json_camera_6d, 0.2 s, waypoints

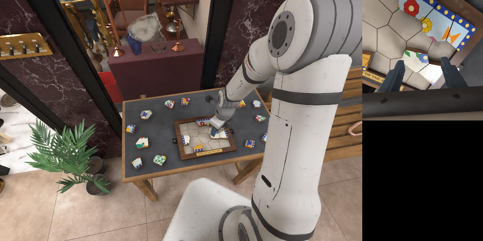R 172 42 785, 0 54 84, 70 -60 39, 59. Base. Head 26 57. Camera 739, 0 -55 -83
{"arm": {"position": [0.172, 0.042, 0.785], "rotation": [-0.711, -0.590, 0.382, 0.703, -0.598, 0.386], "gripper": 0.059}, "base": [0.000, 0.000, 0.000], "head": [0.460, 0.988]}

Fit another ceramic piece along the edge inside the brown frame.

{"arm": {"position": [0.208, 0.018, 0.798], "rotation": [-0.585, -0.680, 0.442, 0.811, -0.493, 0.316], "gripper": 0.059}, "base": [0.000, 0.000, 0.000], "head": [0.457, 0.988]}
